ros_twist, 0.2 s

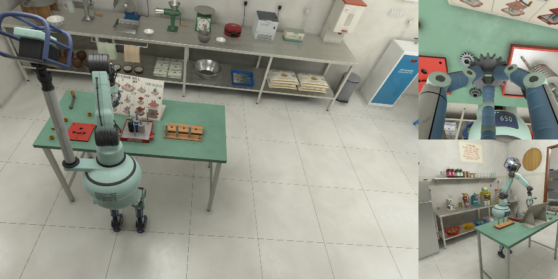R 418 75 193, 1 1 -100, -47 -88 -2, 20, tips 0 -18 146, 15 9 146, -17 10 146. Base. Camera -1055 -401 1437, 68 -11 -73, -3 -99 11

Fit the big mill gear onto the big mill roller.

twist: {linear: {x: -0.110, y: -0.219, z: 0.080}, angular: {x: 0.01, y: -0.01, z: -0.12}}
gripper: {position: 0.005}
thumb: {thumb_x: 0.000, thumb_y: 0.000, thumb_z: 0.000}
index: {index_x: 0.000, index_y: 0.000, index_z: 0.000}
middle: {middle_x: 0.000, middle_y: 0.000, middle_z: 0.000}
cmd_vel: {linear: {x: 0.000, y: 0.000}, angular: {z: 0.00}}
